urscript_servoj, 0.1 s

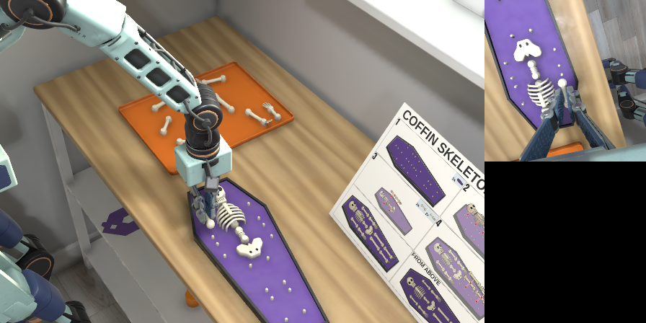R joints 56 44 21 105 -25 35 -103, 402 -308 873, 0 0 -100, -99 12 0, 8. Torso joints 410. Base. Camera -65 -1081 1930, 41 57 -71, 81 -58 1
servoj([0.9720, 0.7669, 0.3585, 1.8383, -0.4297, 0.6178, -1.7981])
rq_move(240)
set_torso([0.410])
set_base([0.000, 0.000, 0.0000])

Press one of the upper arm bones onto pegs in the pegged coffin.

servoj([0.9769, 0.8060, 0.3453, 1.8189, -0.4422, 0.5978, -1.8047])
rq_move(254)
set_base([0.000, 0.000, 0.0002])
